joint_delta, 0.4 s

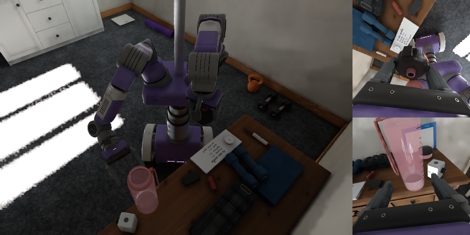R joints -21 61 -56 101 122 79 39, 614 -146 945, 69 65 -31, 69 -73 0, 94. L joints -37 44 -38 52 1 107 161, 478 111 1161, -23 11 -97, -42 -91 0, 72. Torso joints 202. Camera 960 47 1691, -65 -4 -76, -6 100 0

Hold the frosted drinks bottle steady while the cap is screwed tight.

R495507510476509477514500 L501500500499500500500490
